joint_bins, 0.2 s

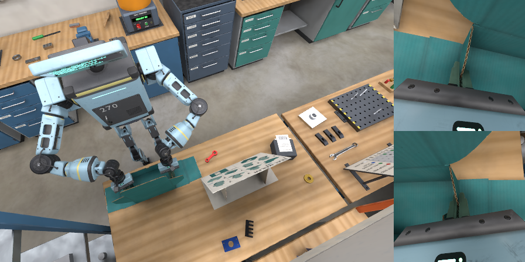R joints 75 34 -91 102 36 -67 71, 513 -117 37, 53 9 -84, 16 -99 -1, 2. L joints 74 33 -90 100 36 -69 74, 516 135 22, 50 -2 -86, -5 -100 0, 3. Torso joints 508. Base. Camera 885 180 1151, -47 16 -87, 39 92 -4

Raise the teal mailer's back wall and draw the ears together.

128 128 128 128 128 128 128 0 128 128 128 128 128 128 128 0 128 128 128 128
